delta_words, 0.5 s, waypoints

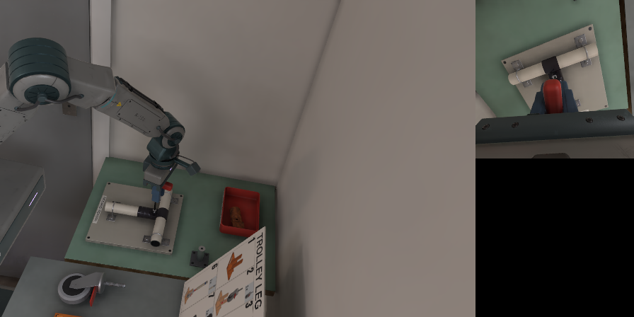R -40 930 889, -1 100 0, -32 0 -95, 17. Base. Camera 1041, 12 65 75, 98 -19 0

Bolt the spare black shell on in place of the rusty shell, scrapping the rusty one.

R down 1 away 4 ccw 42 close 17 B500500500
